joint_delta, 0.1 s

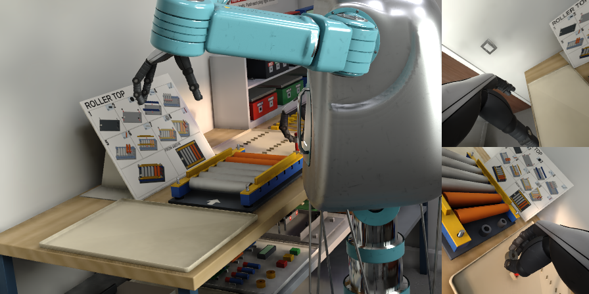R joints -42 24 58 115 68 -65 -31, 200 -545 73, 0 0 -100, 100 -7 0, 18, tips 14 30 124, 21 62 125, 4 62 125. L joints 110 33 -86 129 70 -95 93, 412 89 336, 0 0 -100, -100 0 0, 96, tips 15 12 123, 21 -106 124, 4 -106 125. Torso joints 363. Base. Camera 53 1547 623, 17 -95 -26, -98 -16 -8

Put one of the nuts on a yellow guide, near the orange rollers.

R489571521452631434341485t502513496i499490497m499497499 L501501501500501500499500 B500500500
